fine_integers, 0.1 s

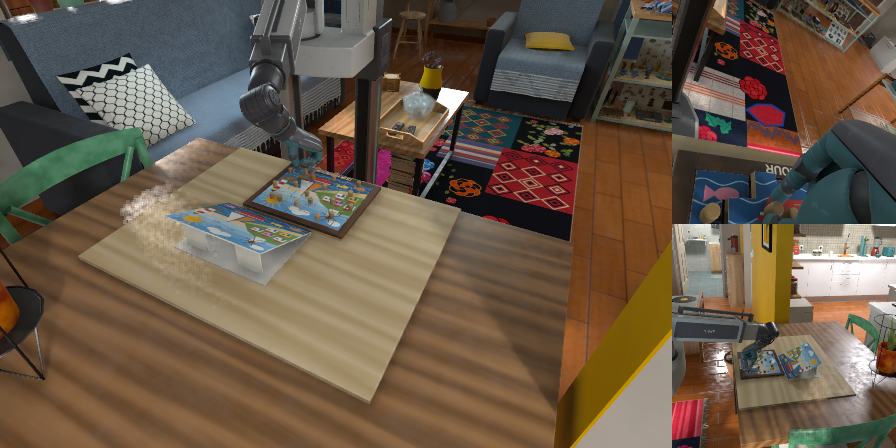R 453 208 54, 1 -3 -100, -80 61 -3, 0, tips 15 39 122, 18 62 122, 6 37 87, -9 31 78, -19 32 70. Base. Camera 1255 635 596, -72 -30 -63, -39 92 0
45297,20780,5391,13931,-28124,540,0,1472,3945,12238,1848,6209,12216,593,3660,8725,-883,3126,7825,-1865,3197,7035,0,0,0

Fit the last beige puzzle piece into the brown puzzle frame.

45317,20752,4931,13938,-28127,553,55,1470,4552,12040,1825,5847,12176,599,3618,8711,-842,3131,7790,-1834,3214,7073,1,1,-1
